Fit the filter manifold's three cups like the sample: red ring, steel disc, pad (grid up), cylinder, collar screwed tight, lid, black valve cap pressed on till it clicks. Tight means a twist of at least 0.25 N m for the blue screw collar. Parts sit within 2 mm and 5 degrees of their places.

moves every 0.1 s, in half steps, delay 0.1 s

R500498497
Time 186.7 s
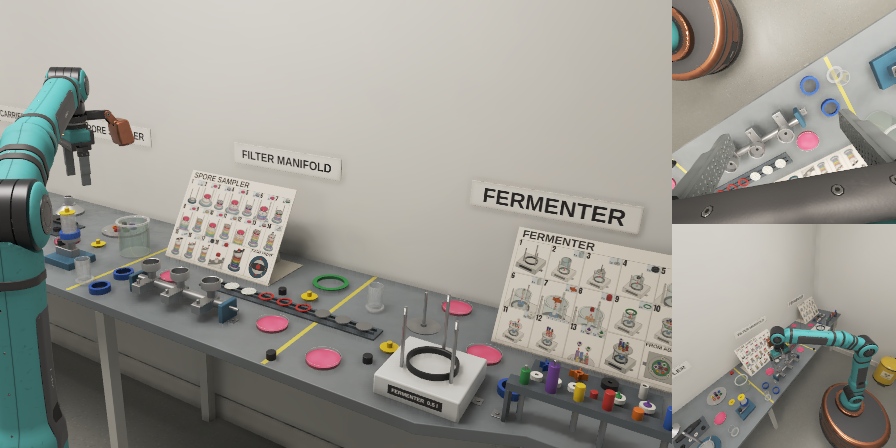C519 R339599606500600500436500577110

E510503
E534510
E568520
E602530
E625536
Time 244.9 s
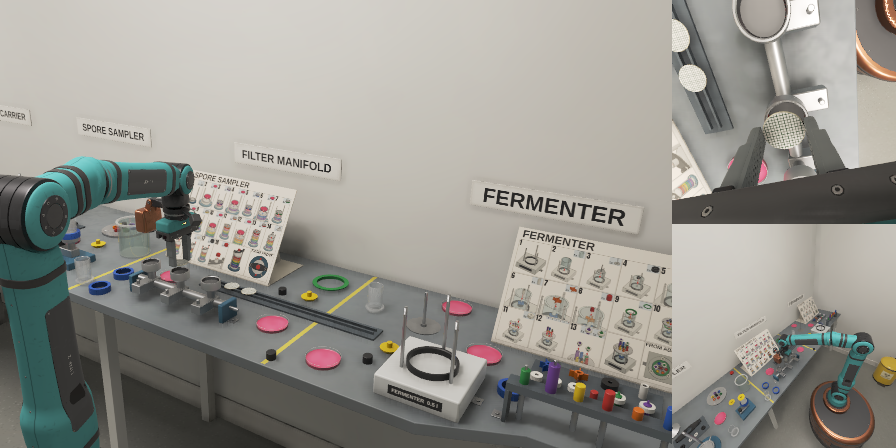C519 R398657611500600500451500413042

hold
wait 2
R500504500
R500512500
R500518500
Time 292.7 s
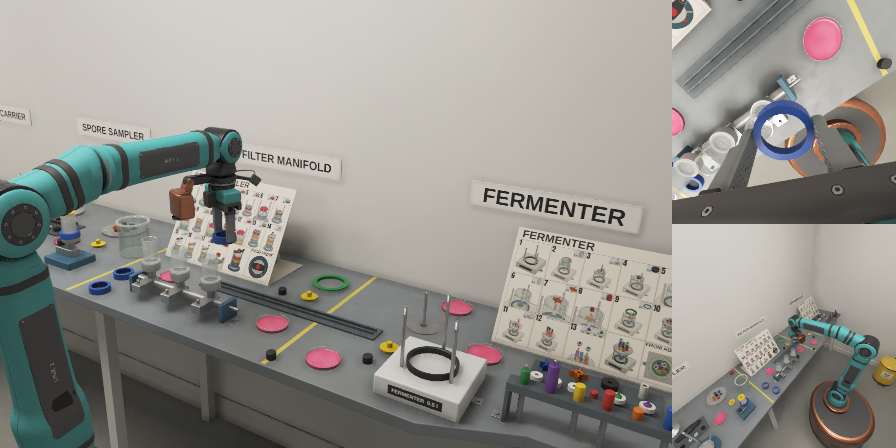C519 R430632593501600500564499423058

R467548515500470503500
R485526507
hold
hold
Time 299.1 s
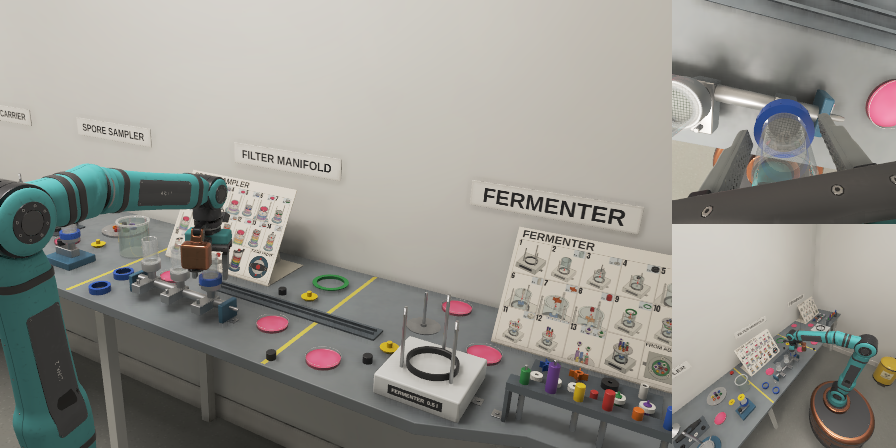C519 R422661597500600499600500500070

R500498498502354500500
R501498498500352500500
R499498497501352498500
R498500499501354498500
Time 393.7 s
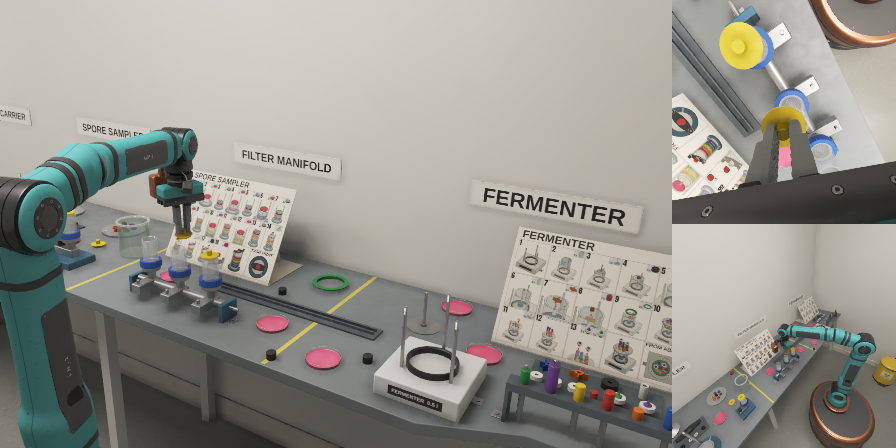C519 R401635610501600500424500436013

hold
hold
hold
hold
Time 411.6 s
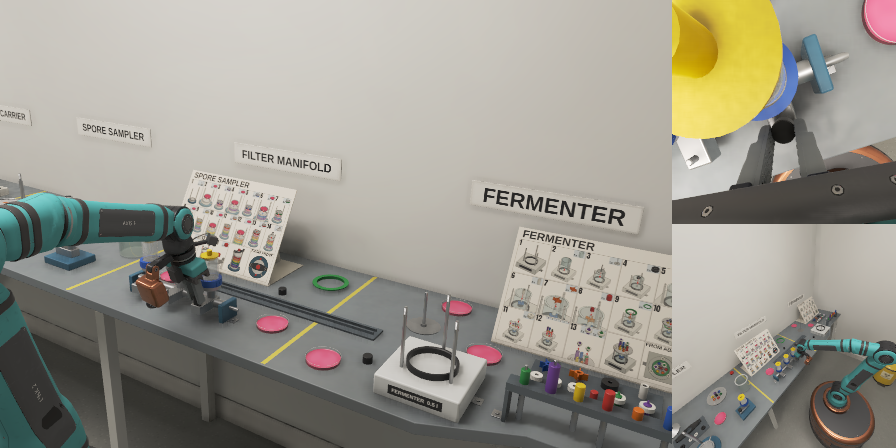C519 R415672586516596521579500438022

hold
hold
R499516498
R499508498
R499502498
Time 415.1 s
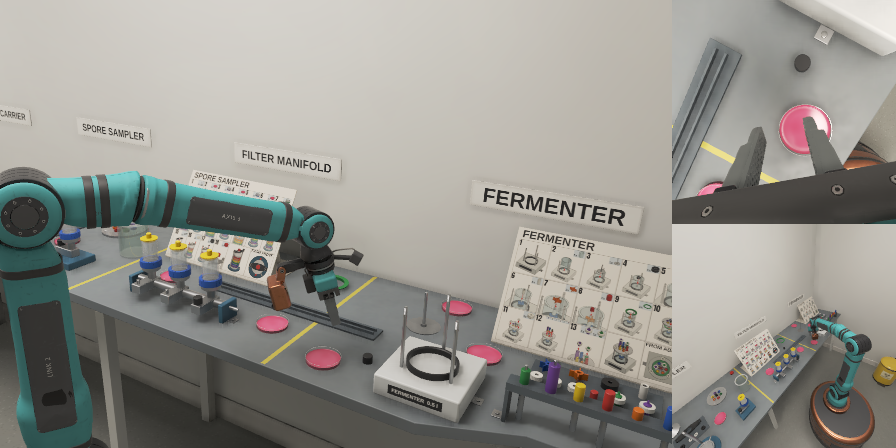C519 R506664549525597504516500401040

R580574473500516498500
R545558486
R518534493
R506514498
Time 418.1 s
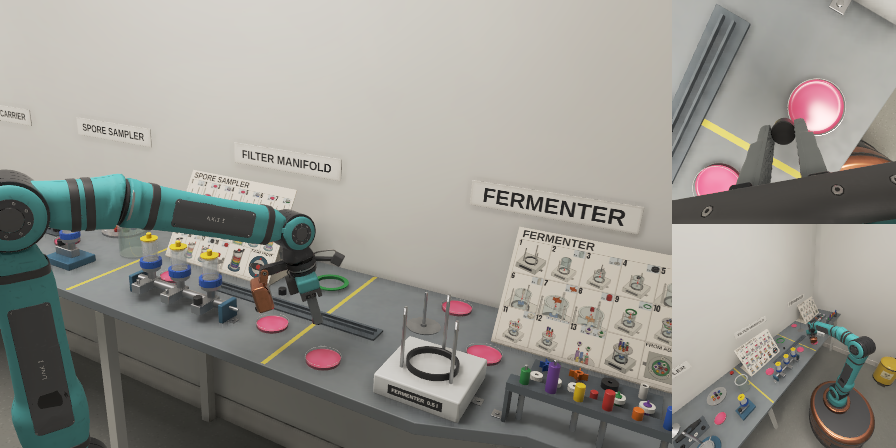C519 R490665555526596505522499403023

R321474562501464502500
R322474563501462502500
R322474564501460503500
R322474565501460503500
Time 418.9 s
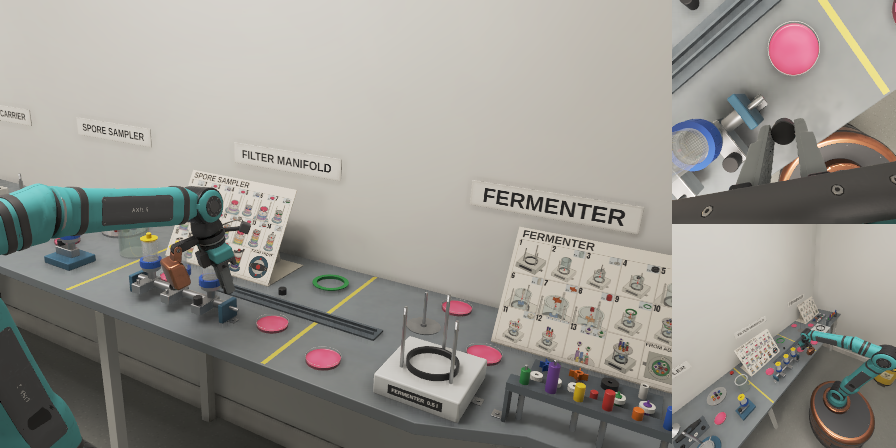C519 R434657576521597515560499420023

R326486583500452503500
R331498587500452503500
R345526590500456503500
R366550590501462502500
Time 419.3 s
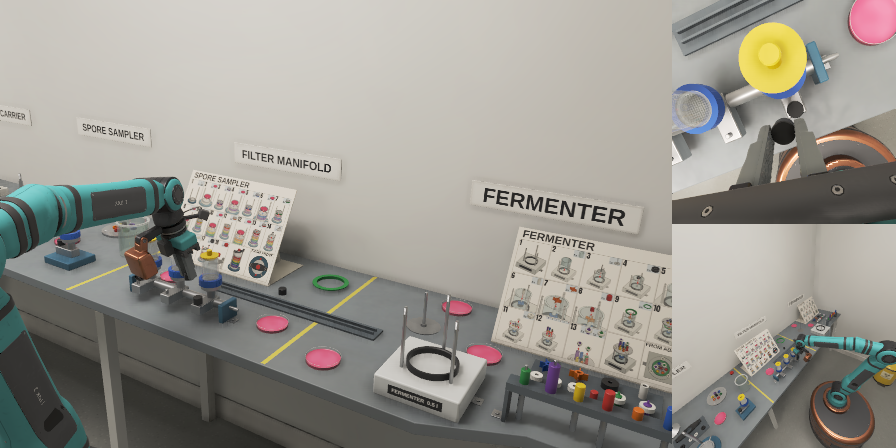C519 R407655589517597519578499438023

R404568572501474502500
R440568550501484502500
R471550525
R487526510
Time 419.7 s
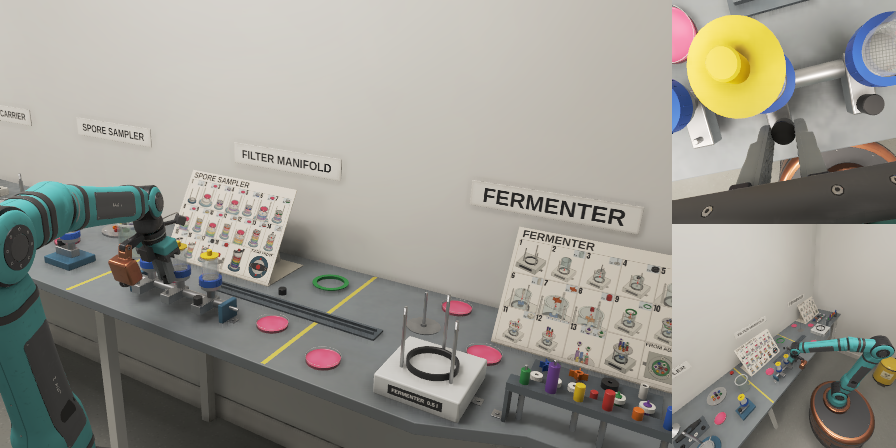C519 R392665600514597522586499449023

hold
hold
hold
R499508498
R500516500
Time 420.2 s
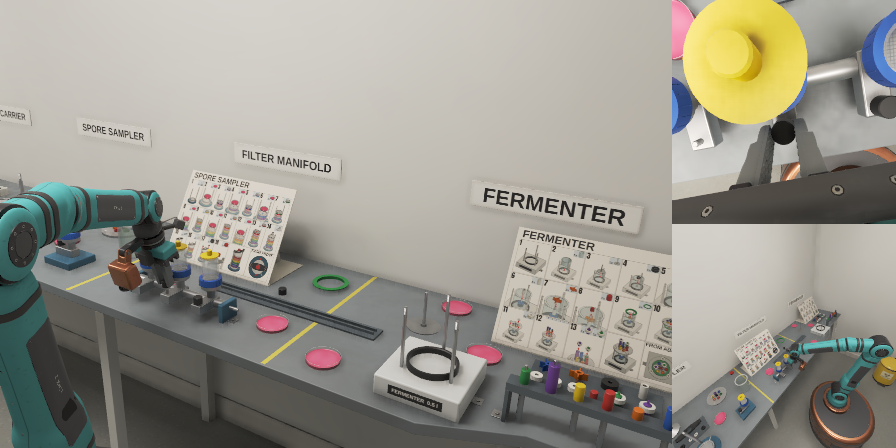C519 R392667600513597522587500450023

R500522500
R500524500
R499522498
R499526498
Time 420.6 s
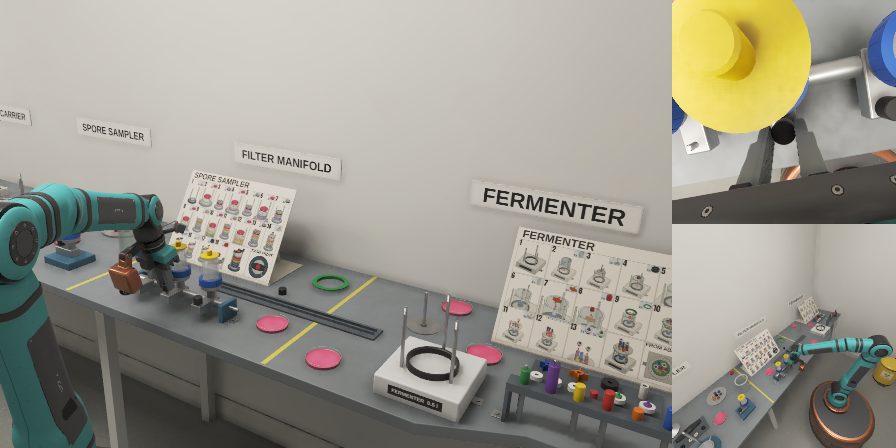C519 R392670600513597522587500450023

R499522498
R499524498
hold
R499524498
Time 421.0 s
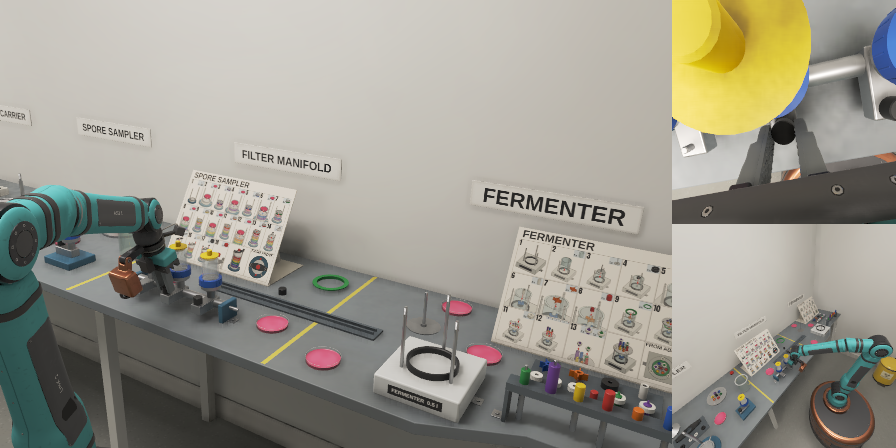C519 R392672600514596523587500450023

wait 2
R499516498
R499510498
R499502498
R497496499
R497494499
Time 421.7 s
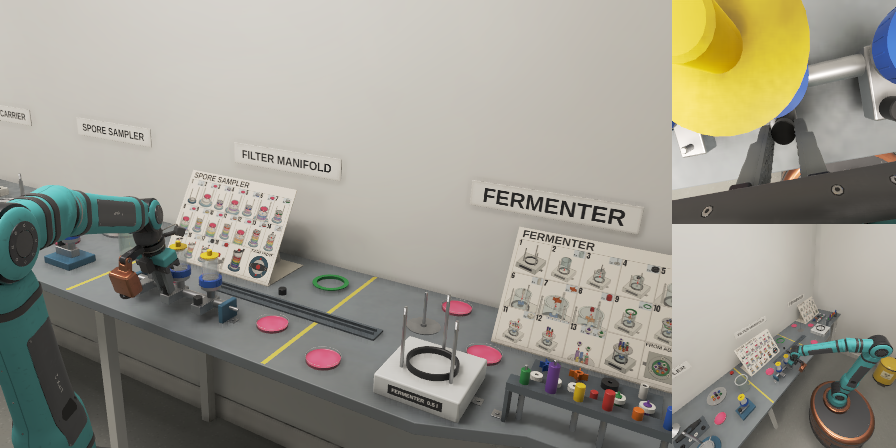C519 R392672600513596523587500450023

hold
hold
hold
R497494499500500500517
hold
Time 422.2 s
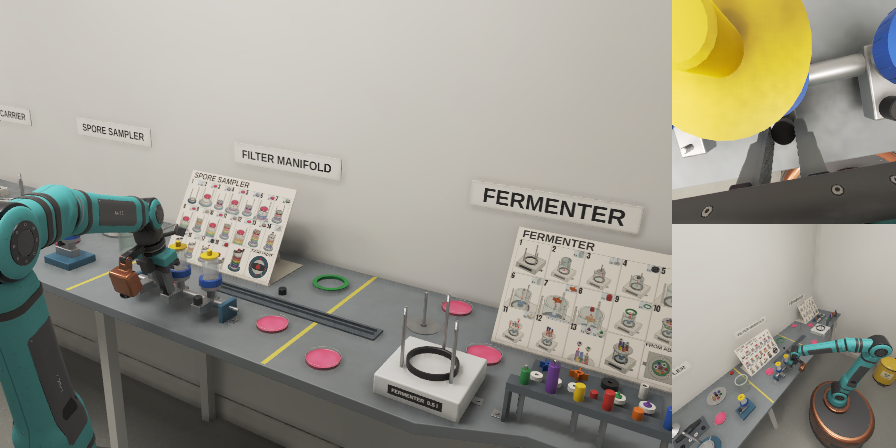C519 R392672600513597522587500450023

hold
hold
R501486497
R501462497
R506424487500502500500
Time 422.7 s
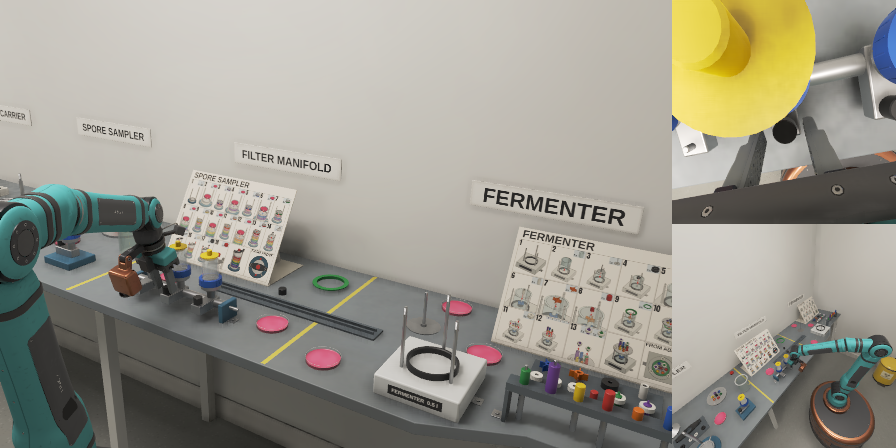C519 R391671600513597522587500450040

R516382475500508500500
R535356468500512500500
R561346473500514500500
R592362497500512500500
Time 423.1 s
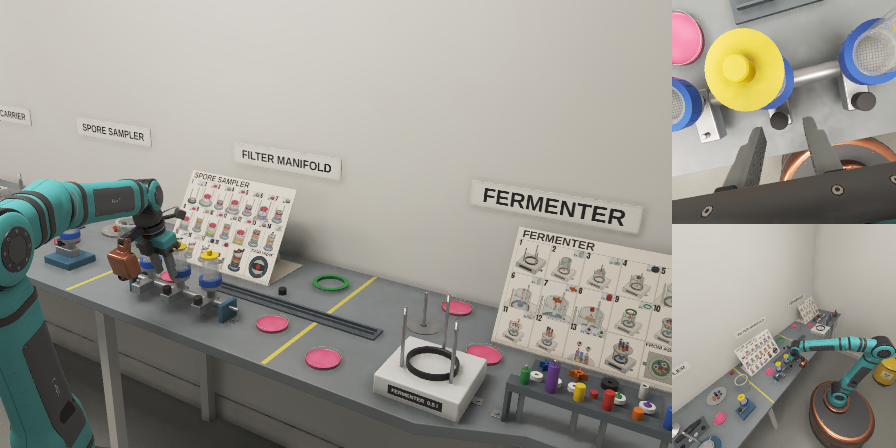C519 R393660599513597522586500448040

R624388527500510500500
R647422556500508500500
R663458575499508498500
R668492583500510497500
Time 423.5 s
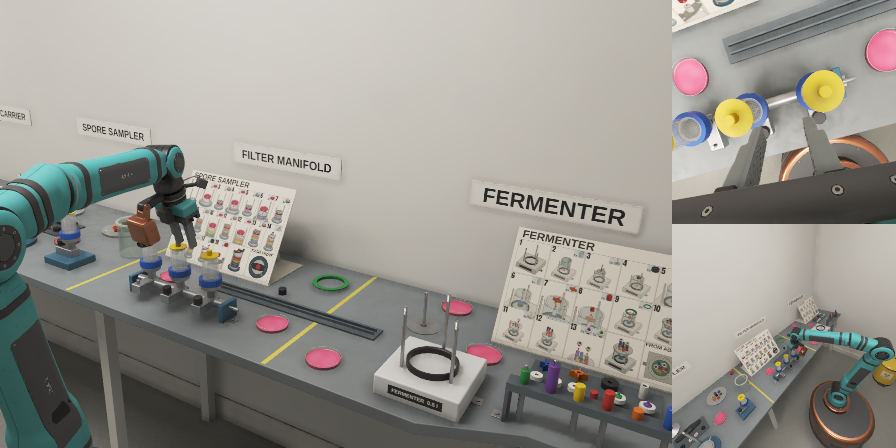C519 R410637600514597521582501443040

R668522585500512497500
R664546583500516497500
R660566582500518497500
R649590579500520497500
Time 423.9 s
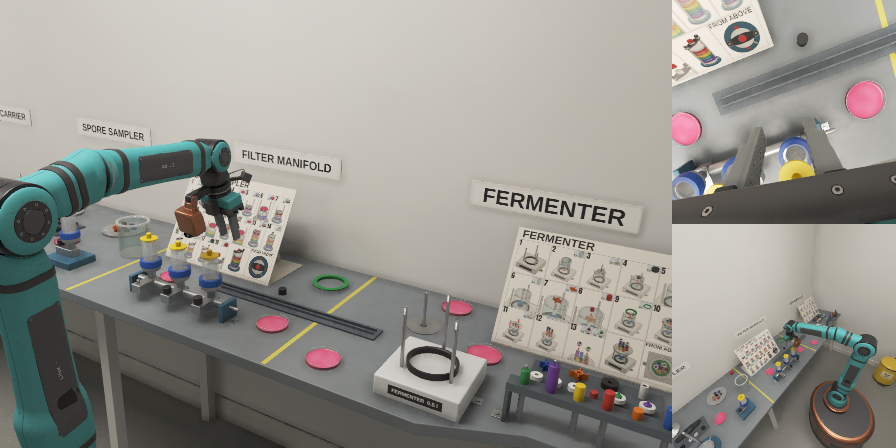C519 R436638613515597520578500438040

R634612574502522499500
R611636560502522499500
R586652546501518499500
R559648532501512499500
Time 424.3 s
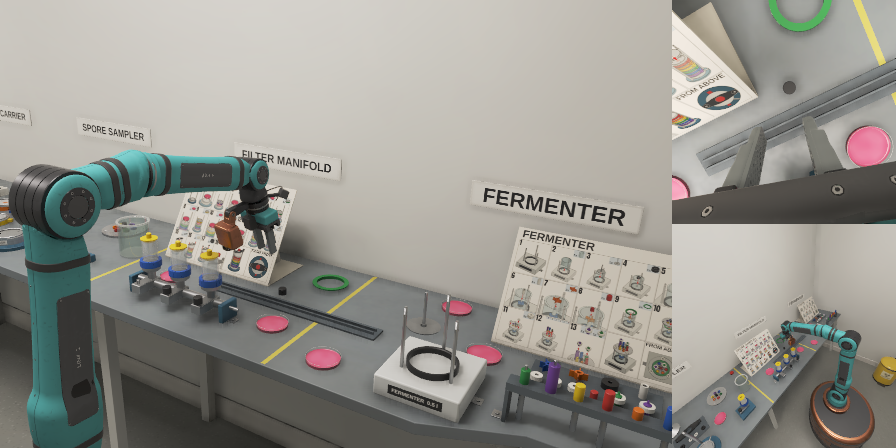C519 R456651624517597518572500431040

R536626518501508499500
R519588506
R507548501
hold
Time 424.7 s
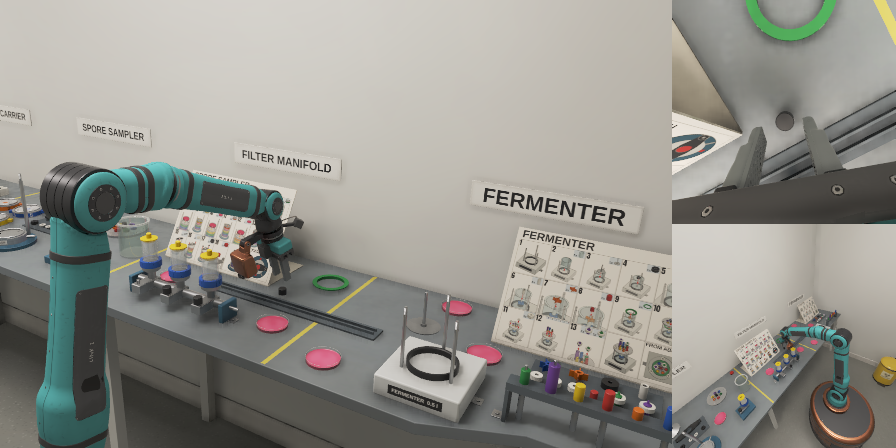C519 R466675630519597517567500425040

hold
hold
hold
R499512499
R496528499
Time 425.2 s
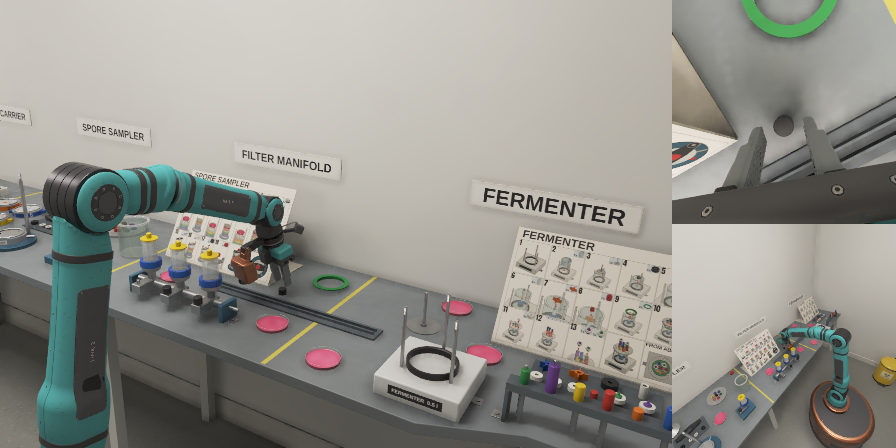C519 R467677630519597517566500425040

R494542500
R496544499
R499530499
R500514497
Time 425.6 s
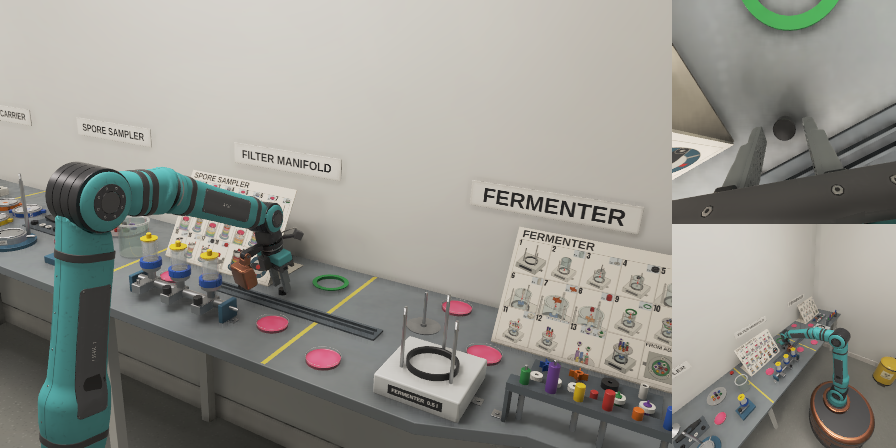C519 R466682630519597517566500425040

R500502497500500500500
R500498497500500500460
hold
hold
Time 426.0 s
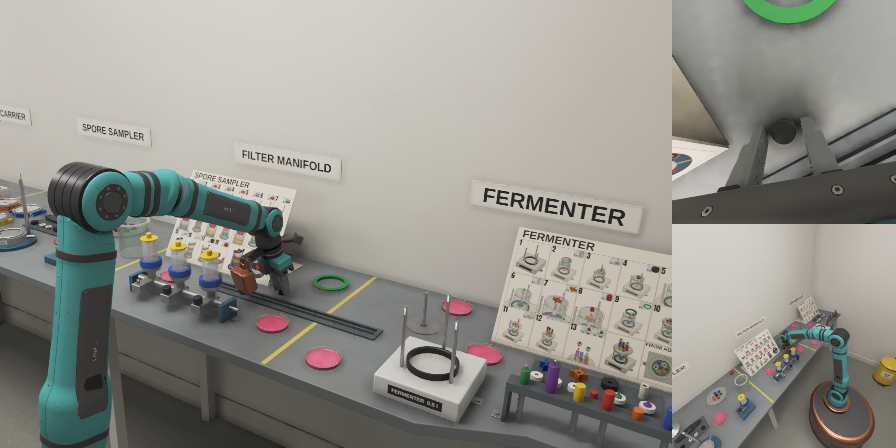C519 R466685630519597517566500425025

hold
R499494499
R497474500
R490446502500498500500
R475404510500492500500
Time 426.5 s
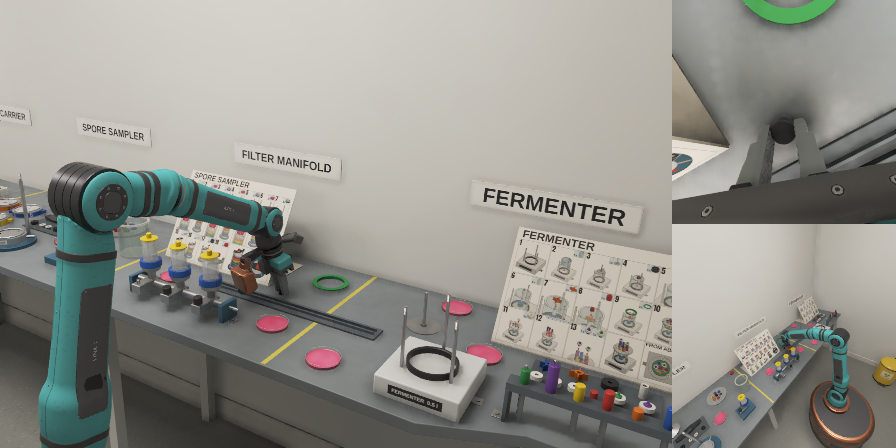C519 R466684630519597517566500425023

R453370517500484500500
R426350522500480500500
R404344519500478500500
R381354507500480500500
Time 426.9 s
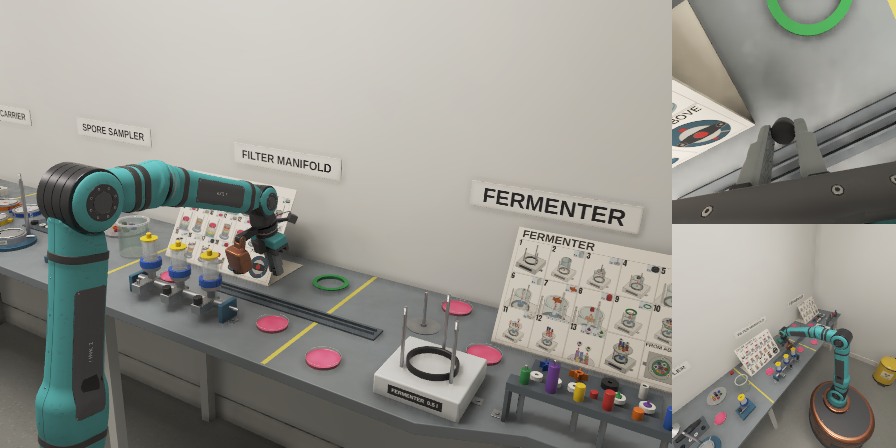C519 R462671632518597518570500429023

R363370494500482500500
R346390476500484500500
R334408464501486502500
R329424453501486502500
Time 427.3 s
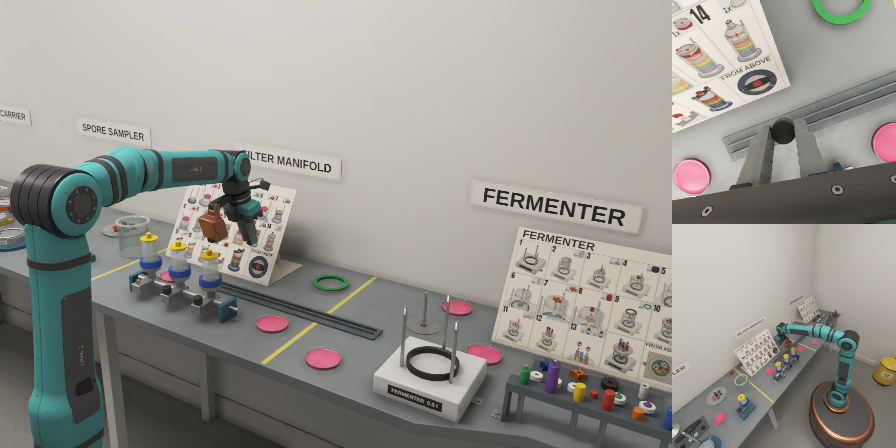C519 R440646633517597520578499437023

R326438447501488502500
R325456438
R325476431
R330506421500502503500
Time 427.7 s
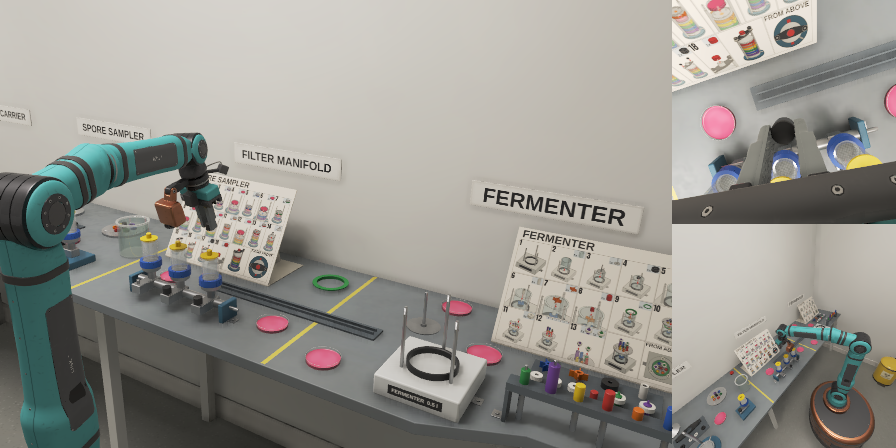C519 R413635625516596521582499442023

R337538416499508503500
R349576427
R363606446
R383632482498492501500
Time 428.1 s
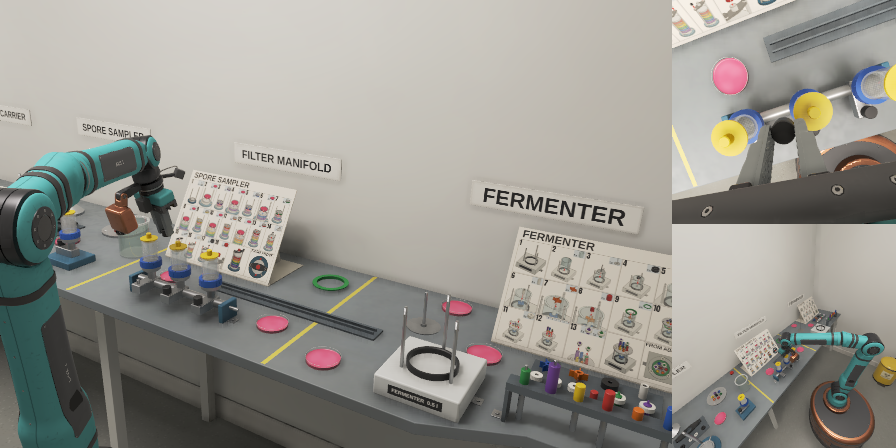C519 R387638613516596521580499440023

R404642512498480501500
R433630524500478503500
R459604521499482503500
R480564510
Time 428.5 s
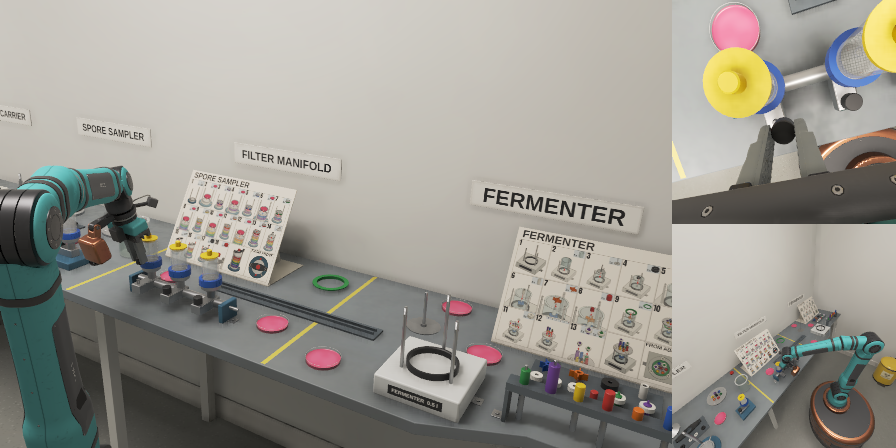C519 R370659613515597521584499446023

hold
hold
hold
hold
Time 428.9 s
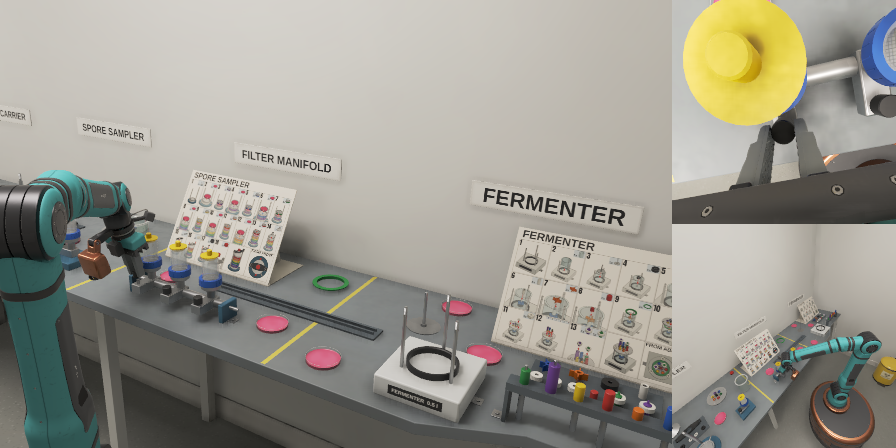C519 R368667614513597522586500449023

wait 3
R501498497
hold
hold
R501506497
R501514497
R499522498
R499524498
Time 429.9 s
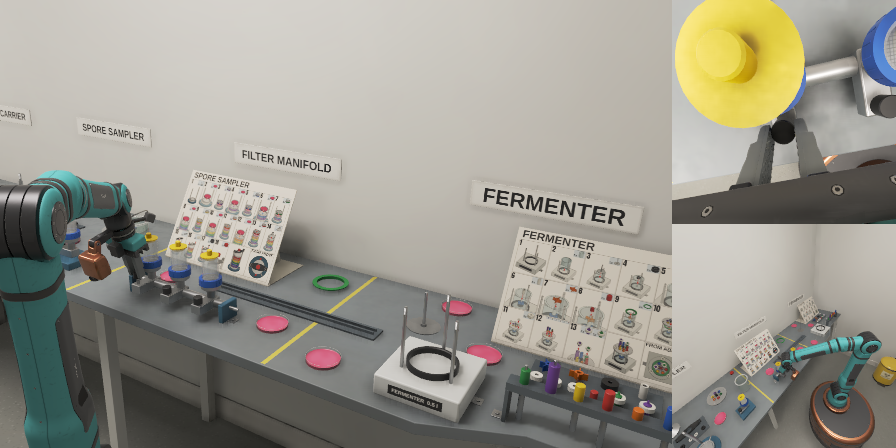C519 R368668614513597522586500449023

R499522498
R500524496
R501522497
R499520498
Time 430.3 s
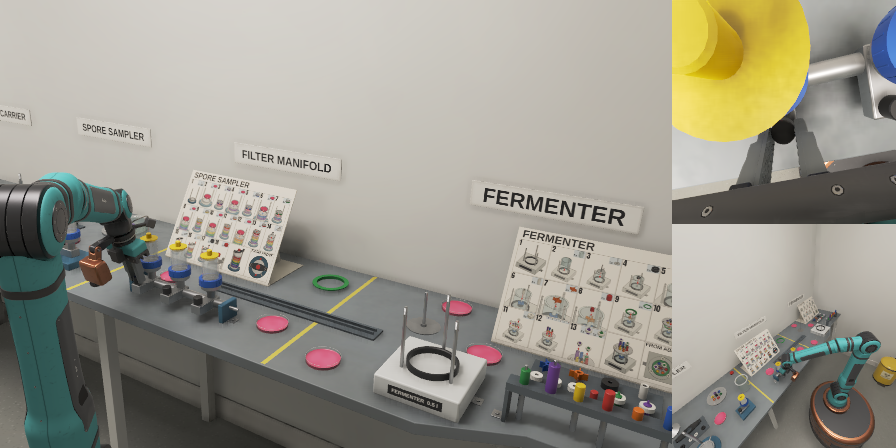C519 R368672614513597522586500449023

R499522498
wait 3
R499514498
R499508498
R499500498
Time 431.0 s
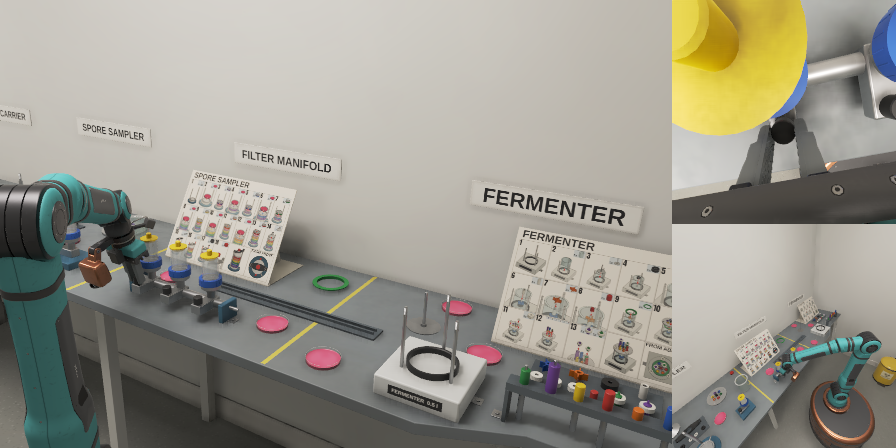C519 R368672614513596523586500449023

R499494498
hold
hold
hold
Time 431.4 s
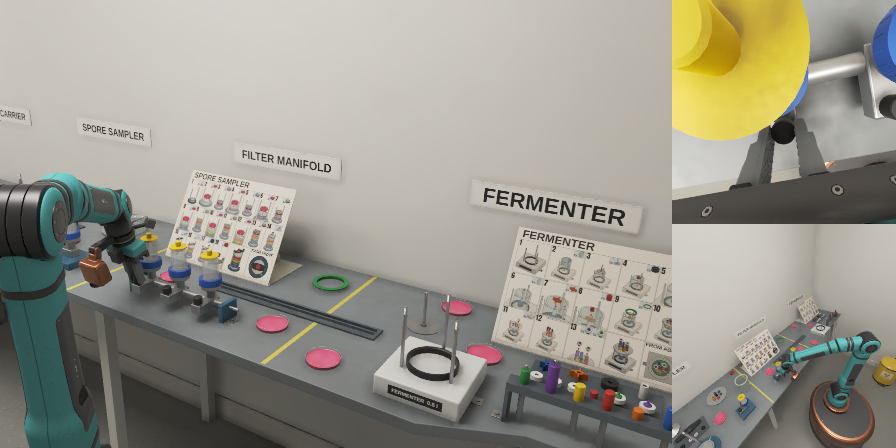C519 R368672614513597522586500449023

R501494497500500500517
hold
R501494497
hold
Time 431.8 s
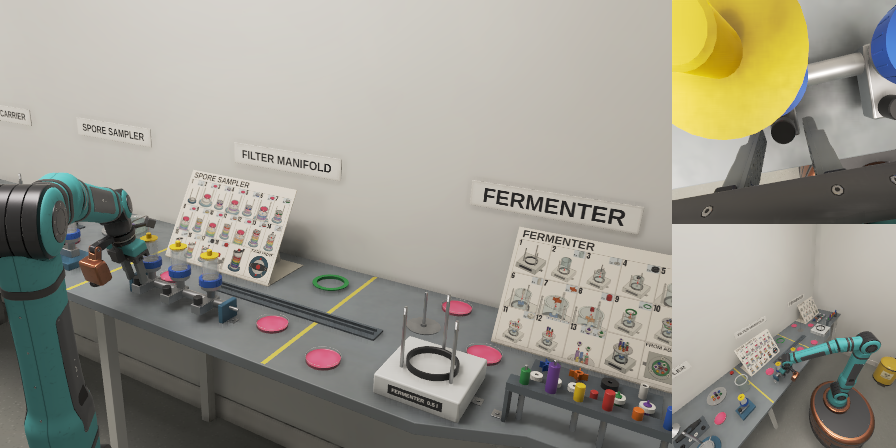C519 R368672614513597522586500449040

R499494498
R499478498
R499454498
R501414497
R501378497
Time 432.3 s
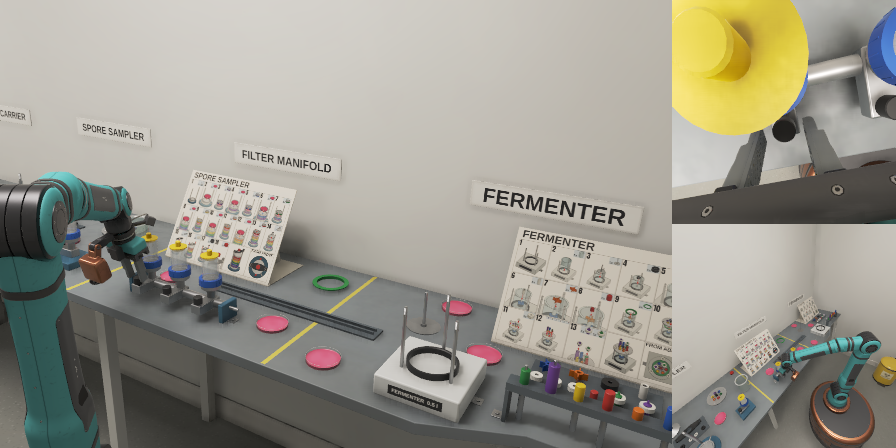C519 R368669614513597522586500449040

R502348496498500501500
R504332495497500502500
R509328495491500505500
R517330493488500507540
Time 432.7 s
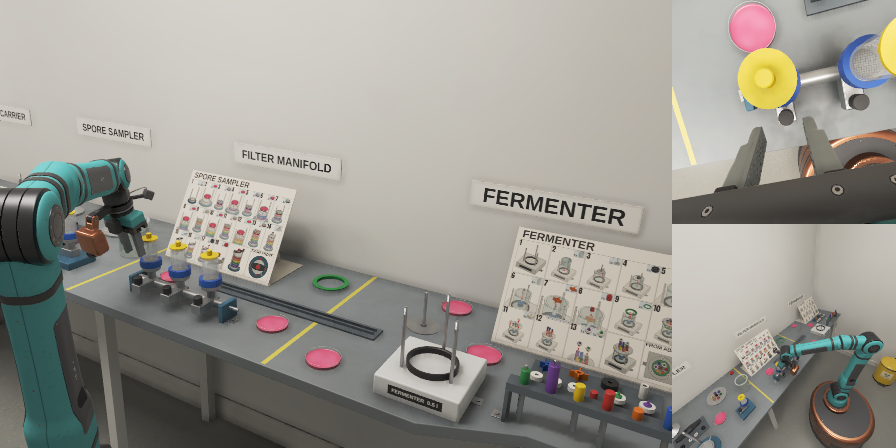C519 R368648614512597521586500450040

R533344490484500509540
R550364487481500511540
R570408485479500512539
R579454484476500514500
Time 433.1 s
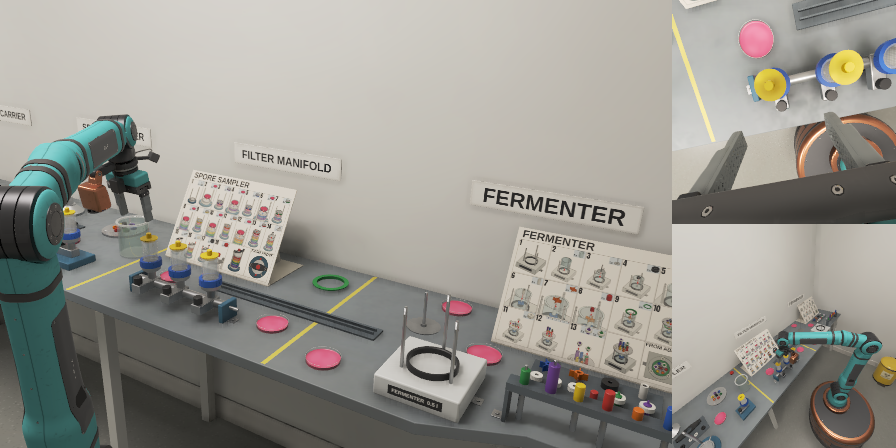C519 R373623613508599514586500450090

R568502486478500510500
R551528489482500508500
R527528491
hold
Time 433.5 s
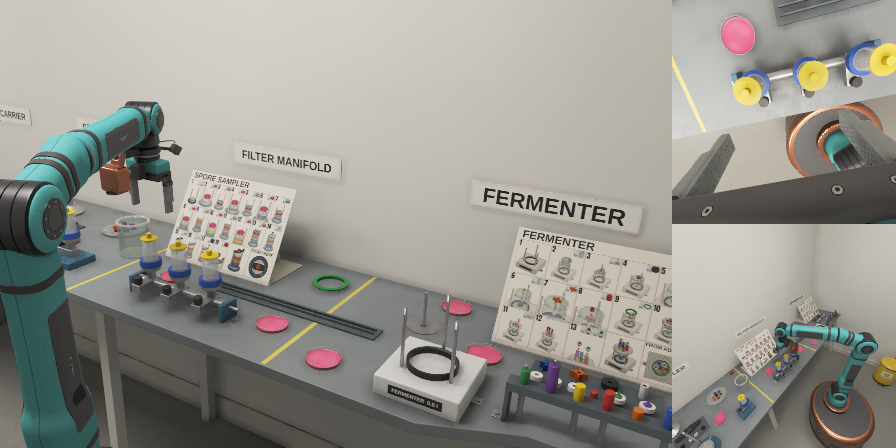C519 R383619611501600502587500450110

hold
hold
hold
hold
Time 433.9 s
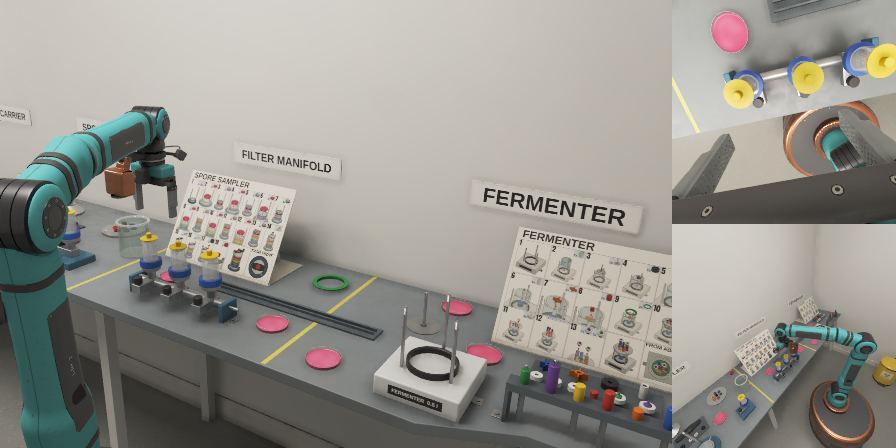C519 R385621611500600500586500450110

hold
hold
hold
hold
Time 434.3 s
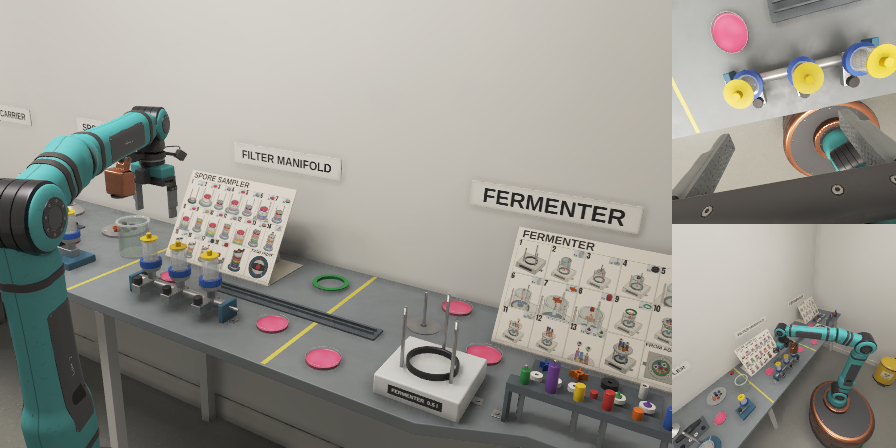C519 R385621611500600500586500450110

hold
hold
hold
hold
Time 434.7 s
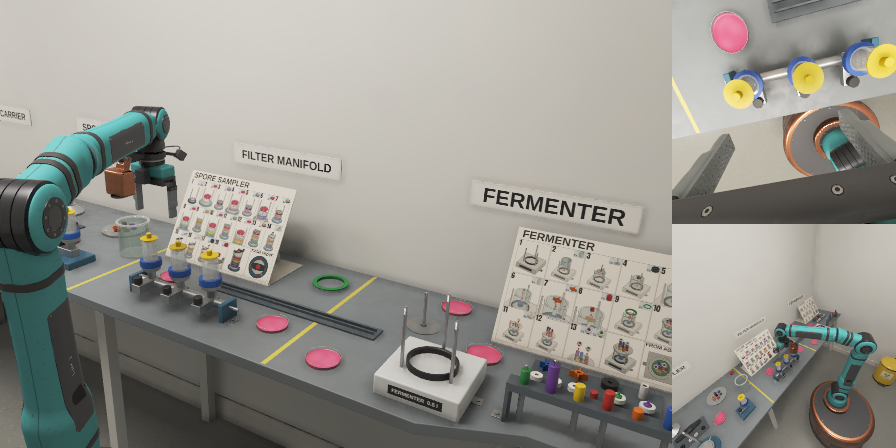C519 R385621611500600500586500450110

done
